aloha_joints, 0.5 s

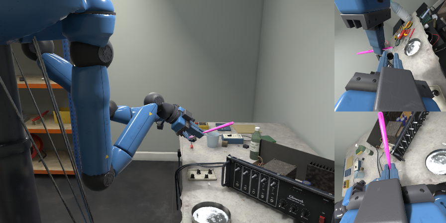R joints -11 -8 136 -31 -84 58, 489 -255 1007, 69 -40 -60, -68 -63 -37, 6. L joints -24 35 54 80 -90 -158, 498 -212 979, -41 -90 -17, -29 31 -91, 18. Torso joints 673. Base. Camera -277 -909 1393, 65 71 -28, 74 -67 0
[-0.420, 0.615, 0.935, 1.396, -1.571, -2.765, 0.19, -0.189, -0.137, 2.381, -0.548, -1.473, 1.020, 0.06, 0.673, 0.000, 0.000, 0.000]

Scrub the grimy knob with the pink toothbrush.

[-0.421, 0.609, 0.951, 1.395, -1.571, -1.811, 0.00, -0.246, -0.219, 2.374, -0.663, -1.335, 1.141, 0.00, 0.673, 0.000, 0.000, 0.000]
